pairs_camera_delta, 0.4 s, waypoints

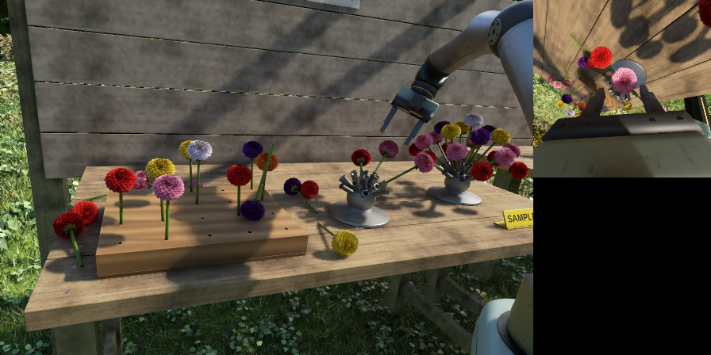R 357 -118 968, -52 85 4, 84 52 -18, 63. Base. Camera 349, 8 -95 -30

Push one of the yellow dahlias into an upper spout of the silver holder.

position x=-21 y=-3 z=-64 rotation rx=-12.5 ry=+13.5 rz=+3.8 grip=-4 | base forward=+0 left=+0 turn_left=+0.0
